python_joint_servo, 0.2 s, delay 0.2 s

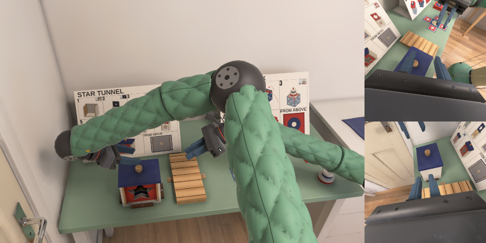R joints 67 16 -63 96 -98 55 -17, 786 243 1007, 9 84 -54, 100 -10 1, 18. L joints 118 -8 127 94 -91 -108 30, 795 429 1027, 18 -81 -56, -98 -21 0, 48. Torso joints 605. Base. Camera 68 445 1719, 77 -19 -61, -24 -97 0
right.servo_j([1.164, 0.285, -1.093, 1.672, -1.705, 0.966, -0.296])
right.gripper.move(0.018)
left.servo_j([2.064, -0.134, 2.214, 1.645, -1.588, -1.886, 0.520])
left.gripper.move(0.048)
torso.move(0.605)
base.move(0.000, 0.000, 0.000)

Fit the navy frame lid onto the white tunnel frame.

finish()
